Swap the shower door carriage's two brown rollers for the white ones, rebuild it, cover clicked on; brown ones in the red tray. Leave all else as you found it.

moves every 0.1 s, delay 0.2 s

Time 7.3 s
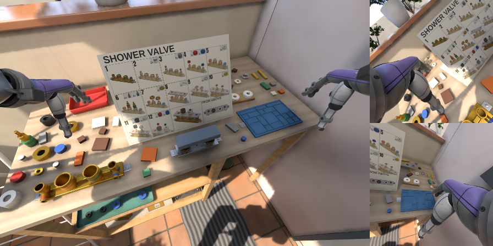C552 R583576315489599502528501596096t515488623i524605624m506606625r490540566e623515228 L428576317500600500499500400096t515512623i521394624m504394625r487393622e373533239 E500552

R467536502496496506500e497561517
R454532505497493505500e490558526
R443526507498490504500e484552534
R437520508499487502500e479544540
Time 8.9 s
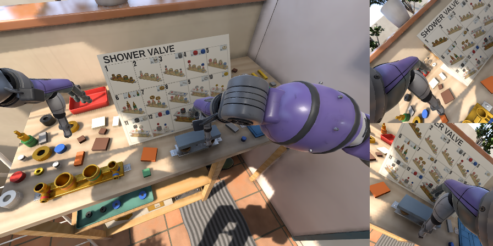C552 R510593318499600499468501595096t515488623i524605624m506606625r490540566e591557279 L428576317500600500499500400096t515512623i521394624m504394625r487393622e373533239 E500552

hold
hold
R501512499t500502500i500496501m500498500
R503523498t500507501i500490501m500493500
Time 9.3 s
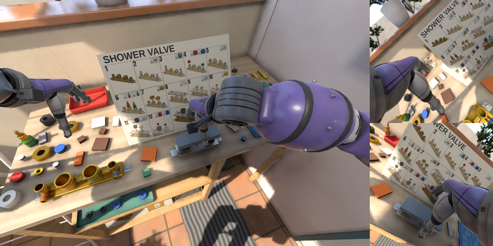C552 R509593318500600500467500594096t515488623i524605624m506606625r490540566e591557280 L428576317500600500499500400096t515512623i521394624m504394625r487393622e373533239 E500552

R503525499t500511501i500486501m500488500
R502521499t500515501i500488500m500488500
R501513499t500512500i500489500m500488500
R500504500t500512500i500489500m500488500
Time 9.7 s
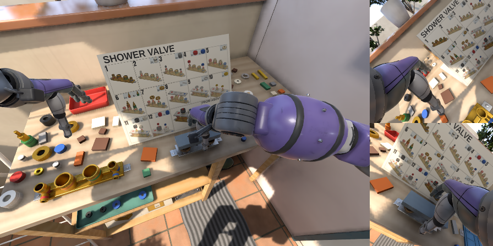C552 R510603317500600500467500594080t515499624i524591626m506595625r490540566e591561276 L428576317500600500499500400096t515512623i521394624m504394625r487393622e373533239 E500552

Rt500506500i500496500m500488500
Rt500506500i500496500m500495500
R500500500t500501500i500499500m501500500
Rt500511499i499494499m500497499r500500499
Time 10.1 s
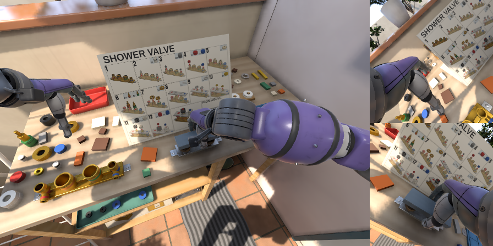C552 R510604317500600500467500594058t515510624i524583626m506582625r490540566e592562276 L428576317500600500499500400096t515512623i521394624m504394625r487393622e373533239 E500552

Rt500501500i500498500m500498500r501500500
Rt500507500i500496500m500496500r500500499
Rt500497500i500501500m500499500r500500501
Ri500501500
